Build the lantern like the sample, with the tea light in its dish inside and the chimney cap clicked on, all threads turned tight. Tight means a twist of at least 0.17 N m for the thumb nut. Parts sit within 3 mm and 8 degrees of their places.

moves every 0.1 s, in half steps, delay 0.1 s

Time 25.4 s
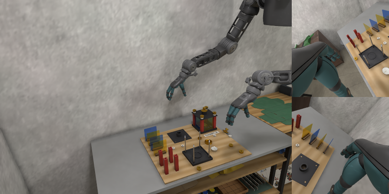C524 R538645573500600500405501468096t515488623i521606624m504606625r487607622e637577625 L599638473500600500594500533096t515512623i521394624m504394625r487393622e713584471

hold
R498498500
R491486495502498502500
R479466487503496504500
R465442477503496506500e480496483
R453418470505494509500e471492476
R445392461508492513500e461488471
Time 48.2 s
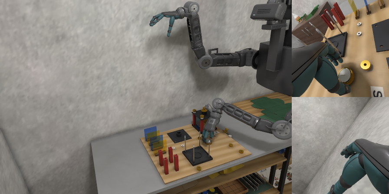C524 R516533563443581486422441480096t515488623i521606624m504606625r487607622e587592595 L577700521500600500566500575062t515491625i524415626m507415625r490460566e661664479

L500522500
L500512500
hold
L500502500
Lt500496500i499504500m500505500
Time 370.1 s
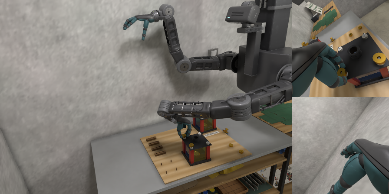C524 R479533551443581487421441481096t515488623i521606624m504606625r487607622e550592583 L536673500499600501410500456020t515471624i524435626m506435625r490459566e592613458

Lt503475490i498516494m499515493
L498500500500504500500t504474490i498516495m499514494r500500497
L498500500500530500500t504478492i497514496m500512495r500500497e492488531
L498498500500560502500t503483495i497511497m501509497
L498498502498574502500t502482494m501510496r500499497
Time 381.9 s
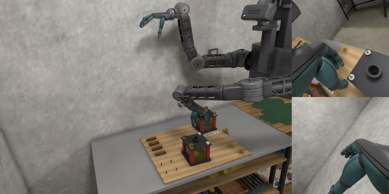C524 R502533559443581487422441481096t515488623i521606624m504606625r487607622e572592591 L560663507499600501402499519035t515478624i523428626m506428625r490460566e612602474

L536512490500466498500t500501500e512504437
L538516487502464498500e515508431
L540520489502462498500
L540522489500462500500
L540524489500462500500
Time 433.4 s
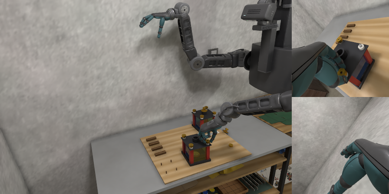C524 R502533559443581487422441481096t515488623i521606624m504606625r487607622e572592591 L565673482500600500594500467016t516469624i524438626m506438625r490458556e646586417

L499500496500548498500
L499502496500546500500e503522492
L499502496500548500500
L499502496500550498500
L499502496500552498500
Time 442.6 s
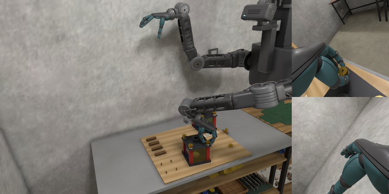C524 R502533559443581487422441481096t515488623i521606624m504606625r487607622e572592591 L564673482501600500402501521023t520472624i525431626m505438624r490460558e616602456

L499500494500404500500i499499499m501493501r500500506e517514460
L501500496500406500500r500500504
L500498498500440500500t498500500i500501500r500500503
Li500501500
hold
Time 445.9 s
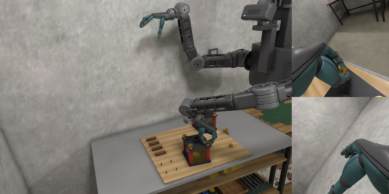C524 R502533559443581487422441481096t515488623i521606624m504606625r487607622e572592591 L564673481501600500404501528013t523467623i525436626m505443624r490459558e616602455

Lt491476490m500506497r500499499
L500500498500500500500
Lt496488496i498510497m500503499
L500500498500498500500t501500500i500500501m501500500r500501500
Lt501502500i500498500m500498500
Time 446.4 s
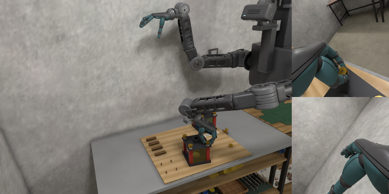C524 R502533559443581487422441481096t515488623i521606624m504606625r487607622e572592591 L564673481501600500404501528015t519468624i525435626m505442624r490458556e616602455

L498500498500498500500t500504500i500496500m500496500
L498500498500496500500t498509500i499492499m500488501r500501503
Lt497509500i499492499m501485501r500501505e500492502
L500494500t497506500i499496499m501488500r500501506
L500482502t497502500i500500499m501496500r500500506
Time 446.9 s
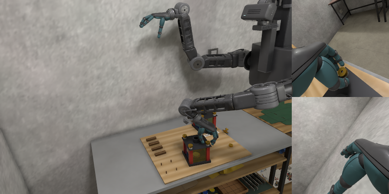C524 R502533559443581487422441481096t515488623i521606624m504606625r487607622e572592591 L564673480501600499403501526035t518478624i524426626m506429625r490460560e616602455

L502472502500496500500i500502500
L504460502500494500500m500502501r500500503
L509460505500488500500
L515468508500482500500
L521486511500474500500
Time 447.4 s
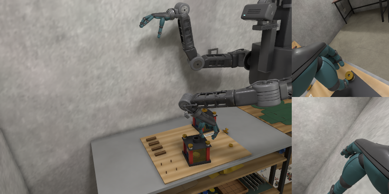C524 R502533559443581487422441481096t515488623i521606624m504606625r487607622e572592591 L565665481501600499402501519036t516479624i524428626m506428625r490460566e617598453

L526502515500468500500
L530516518500464500500e512508471
L530522520500464500500e516508470
L530522518502464500500e514508470
L530522518502462500500
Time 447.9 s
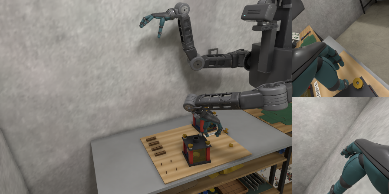C524 R502532559443581487422441481096t515488623i521606624m504606625r487607622e572592591 L572667486500600499401500490036t516479624i524428626m506428626r490460566e620599446

L530522518500462500500
L530522518500462500500
L530522520502464500500m500499500
L530522518502464500500
L530522518500462500500e525508465
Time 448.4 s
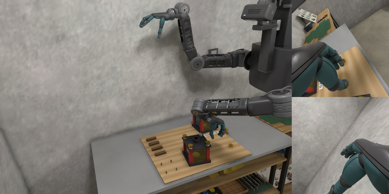C524 R502533559443581487422441481096t515488623i521606624m504606625r487607622e572592591 L580673491500600500410500457036t516479624i524428626m506428626r490460566e625602437

L530520518500462500500e524504467
L530520518500464500500e529506465
L530520518502464500500e526508469
L530524518502462500500i500499500
L530522518502462500500
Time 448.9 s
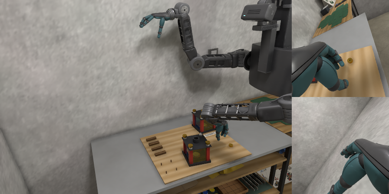C524 R502533559443581487421441481096t515488623i521606624m504606625r487607622e573592591 L588678496500600500429500429036t515479624i524428626m506427626r490460566e632604429

L530522518500464500500
L530522518500464500500
L530522518500462500500e528498473
L530522518500462500500
L528520518500464500500t500501501
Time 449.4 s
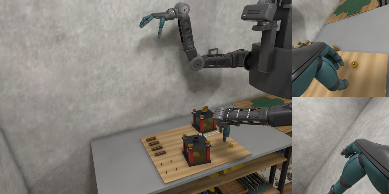C524 R502533559443581487421441481096t515488623i521606624m504606625r487607622e572592591 L596684501500600499458500409037t515479624i524427626m506427626r490460566e639606421

L530522518502464500500
L532522518502462500500
L530520518500462500500
L528518518500466500500
L524518515500470500500e507486493
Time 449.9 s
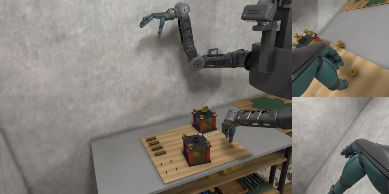C524 R502533559443581487422441481096t515488623i521606624m504606625r487607622e573592591 L603690506500600499490499400038t515480625i524427626m506427626r490460566e645606416

L519514512502476500500
L513508508502484500500
L507504505500492500500
hold
hold
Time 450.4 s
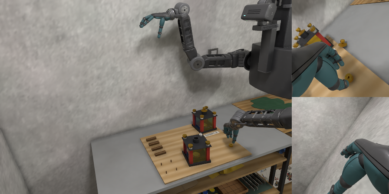C524 R502533559443581487421441481096t515488623i521606624m504606625r487607622e572592591 L607692508500600500506500400038t515480625i524427626m506427626r490460566e647605415

hold
hold
L500510498
L500520498
L500532498500498500500
L500538500
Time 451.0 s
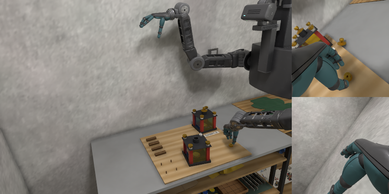C524 R502533559443581487422441481096t515488623i521606624m504606625r487607622e572592591 L607695508500600500506500400038t515480625i524427626m506427626r490460566e646606416

L500540500
L500534500
L502522500
L500510500
L500504498
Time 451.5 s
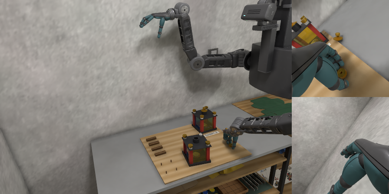C524 R502533559443581487422441481096t515488623i521606624m504606625r487607622e572592591 L607703508500600500507500400038t515480625i524427626m506427626r490460566e646611417

hold
Lt499493500i500506500m500506500
hold
Li500506500
Lt499493499i500506500m500506500
Lt500493499i500506500m500506500
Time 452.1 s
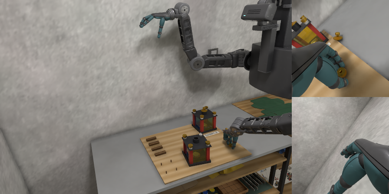C524 R502533559443581487422441481096t515488623i521606624m504606625r487607622e572592591 L607703508500600500507500400028t515476625i524433626m506433626r490460566e646611417

Li500506500m500506500
Lt500500499i500506500m500506500
Lt500496499i499503499m500502499
Lt501489497i499505498m500504497r500500498
Lt502481495i499506497m500506496r500500497
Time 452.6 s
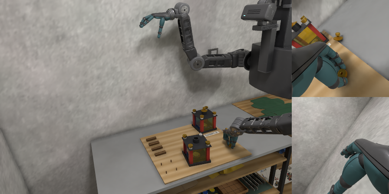C524 R502533559443581487422441481096t515488623i521606624m504606625r487607622e572592591 L607703508500600500507500400019t515473624i524439626m506439626r490460566e646611417

Lt502481495m500507497
Lt502482495i499508497r500500497
Lr500500497
Lm499508497
Lr500500497
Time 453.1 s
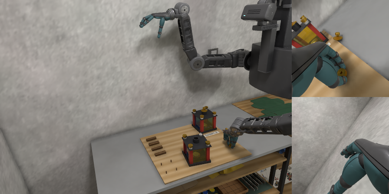C524 R502533559443581487422441481096t515488623i521606624m504606625r487607622e572592591 L607703508500600500507500400017t515470624i525439625m506438625r490460561e646611417

L500500502
L500490502i498508498r500499497
L498478502e501484496
L494464499500494502500e503472492
L488458498500488500500i498509497r500499499e503470492
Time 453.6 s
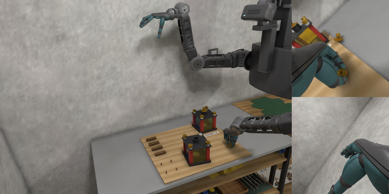C524 R502533559443581487422441481096t515488623i521606624m504606625r487607622e572592591 L607701508500600500507500400017t515470624i524438625m506439625r490459557e646609417

L480454497500480500500
L472456498500474500500
L466462498500468500500r499499499
L462470497500464500500
L462472497502462500500
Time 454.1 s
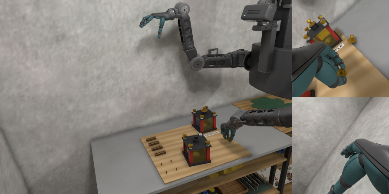C524 R502532559443581487422441481096t515488623i521606624m504606625r487607622e573592591 L601690507500600500526500403017t515470624i524438625m505439625r490458556e646602415

L462472497502462500500e500486500
L462472495500462500500
L460472497498464500500
L460474497500462500500
L462474497500462500500
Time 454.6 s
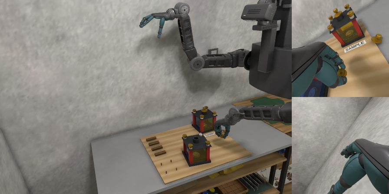C524 R502533559443581487422441481096t515488623i521606624m504606625r487607622e572592591 L591683506500600500557500418017t515470624i524438625m505439625r489457556e647599415

L462472495500462500500
L460472497500462500500
L460472497500462500500
L462472497500462500500e484500512
L462472497500464502500e482496514
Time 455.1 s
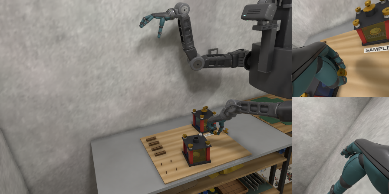C524 R502533559443581487422441481096t515488623i521606624m504606625r487607622e572592591 L581676505500600500581500442017t515470624i524438625m505439625r489457556e645601416

L462472497500464502500e480492516
L462472497500462500500
L462474497500462500500
L460474497500462500500
L462474497500464500500
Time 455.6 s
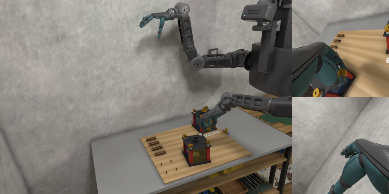C524 R502533559443581487422441481096t515488623i521606624m504606625r487607622e573592591 L571669504500600500596500473017t515470624i524438625m505439625r489457556e640600420

L464480497500466500500
L468488498500468500500
L474500499498476500500
L480510497498482502500
L490516499500490502500
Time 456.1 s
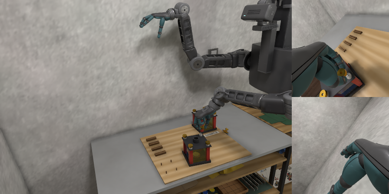C524 R502533559443581487422441481096t515488623i521606624m504606625r487607622e573592591 L562665503500600500600500502017t515470624i524438625m505439625r489457556e633600426

L496518499500496500500
L500512500
Le498498504
hold
hold
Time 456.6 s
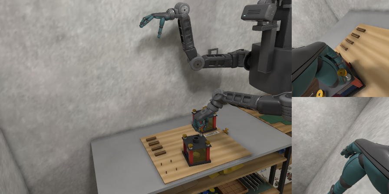C524 R502533559443581487422441481096t515488623i521606624m504606625r487607622e573592591 L561668503500600500600500506017t515470624i524438625m505439625r489457556e632602428

hold
L498500500
L498502500
L498504500
L500510500
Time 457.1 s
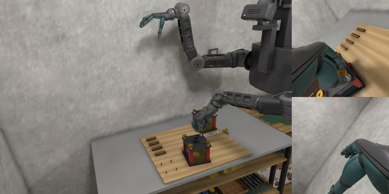C524 R502533559443581487422441481096t515488623i521606624m504606625r487607622e572592591 L560668503500600500600500506017t515470624i524438625m505439625r489457556e632602428

L500514500
L500518500502500500500
L500516500
L500512500
L500508500
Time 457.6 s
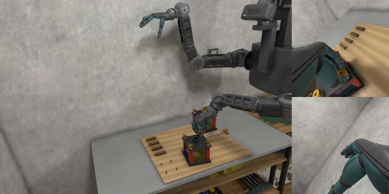C524 R502533559443581487422441481096t515488623i521606624m504606625r487607622e572592591 L560672503500600500600500506017t515470624i524438625m505439625r489457556e632604428

hold
hold
L500502500500540500500e514488482
L500502500500580500500e526470467
L502502498500588500500e519462476
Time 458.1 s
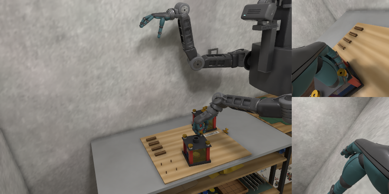C524 R502533559443581487422441481096t515488623i521606624m504606625r487607622e572592591 L560673503500600500600500497016t515470624i524439625m505439625r489457556e633604427

L500502498500576500500
L500502498500568500500
L500502498500564500500
L498502498500562500500t500483495
L498502498500560500500
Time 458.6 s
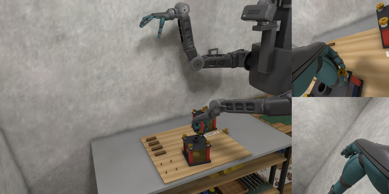C524 R502532559443581487422441481096t515488623i521606624m504606625r487607622e573592591 L560673503500600500575500434016t516470624i524438625m505439625r489457556e636597423

L498502500500564500500e497564510
L498502500500574500500e493592521
L498502498500584500500e481582538
L498502498500594500500
L496502498500604500500t499484495i498510497m501506498
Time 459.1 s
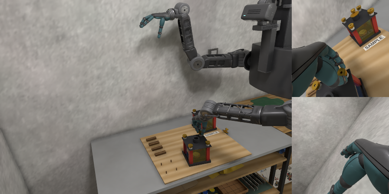C524 R502533559443581487421441481096t515488623i521606624m504606625r487607622e572592591 L560673503500600500522500402016t516470624i524438625m505439625r489457556e634613428

L496502499500608498500
L498502500500608498500e438492603
L498502500498608500500
L498502500498608502500
L498502500498608500500
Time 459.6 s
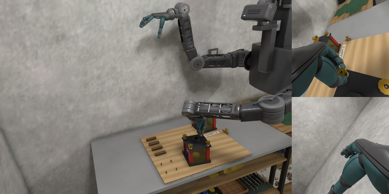C524 R502533559443581487422441481096t515488623i521606624m504606625r487607622e572592591 L560673503500600501434501425017t516469624i524437626m507438626r489457556e620614450

L498502500498608500500e471478603
L498502500498608500500
L498502500498608502500
L498500500498578502500
L498500500498536500500m499509496
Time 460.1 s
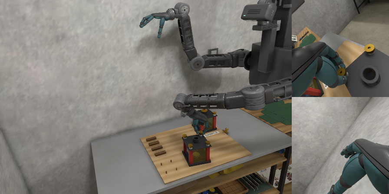C524 R502533559443581487421441481096t515488623i521606624m504606625r487607622e572592591 L560673503500600501401500512017t515469624i524437626m507438626r489457556e613610473

hold
hold
Lt501487496i498510497m500508497
L498502502500498502500t500494499i499504499m500504499
L498502502500496502500t500501500i500499500m500499500
L498502500500488502500t500503500i500497500m500497500
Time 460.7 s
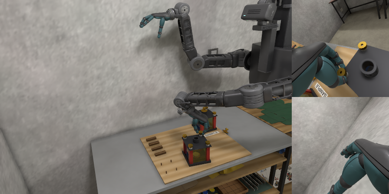C524 R502533559443581487421441481096t515488623i521606624m504606625r487607622e572592591 L560673503501600500404500527017t514469624i524437626m506438626r489457556e613609474

L498502500500454500500t500504500i500496500m500496500
L498502498500416500500t501507500i500493500m500493500r500501503e504508468
L498500498500398500500t501505500i500493499r500501505
L499498496500394500500i500496499r500500506
L500498498502392500500i500500499m501499499r501501506
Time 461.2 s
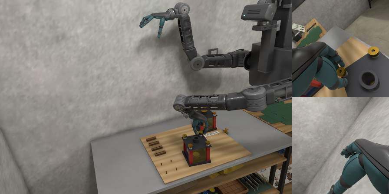C524 R502533559443581487422441481096t515488623i521606624m504606625r487607622e572592591 L560673503500600500403500477031t515476624i524430626m506430626r489458558e614611468

L502500498502392500500i500501500r501501505e539516388
L502498498502392500500
L502498498500392500500r500501502
L502500500502392500500
L502500500502394500500e560494413
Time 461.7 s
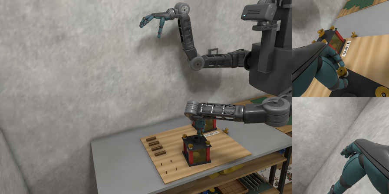C524 R502533559443581487422441481096t515488623i521606624m504606625r487607622e572592591 L560673502500600499464499407033t515477624i524429625m507429625r490459565e625615441

L502498500502402500500
L502496500502410502500
L502500502502416502500
L504500502502422500500
L502500502502426500500e514488484
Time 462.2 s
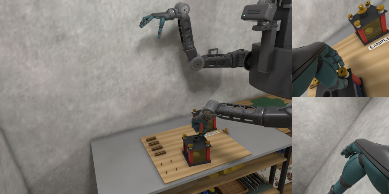C524 R502533559443581487422441481096t515488623i521606624m504606625r487607622e572592591 L560673502500600499548499412033t515477624i524429625m507429625r490460566e637612424

L502498500500426500500
L502500500500424500500
L500500502500422500500
L500500502500412500500
L498498502500400500500
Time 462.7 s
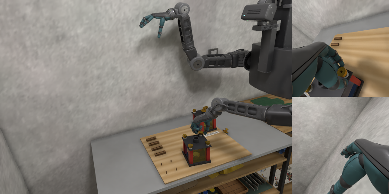C524 R502533559443581487421441481096t515488623i521606624m504606625r487607622e572592591 L561673503501600500593499462033t515477624i524429625m507429625r490460566e639611423

L498498502500394502500e457524555
L498498502500392502500
L500500502500392500500e449524580
L500500502500392500500
L500500502498392498500e454516591
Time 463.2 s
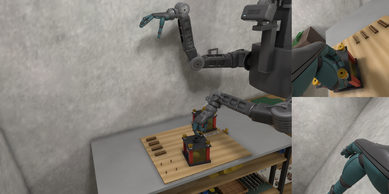C524 R502533559443581487422441481096t515488623i521606624m504606625r487607622e573592591 L560672503500600501585500552033t515477624i524429625m507429625r490460566e629618437

L500502502498394498500e452488589
L500500500498426498500e466476558
L500498498498468500500
hold
hold
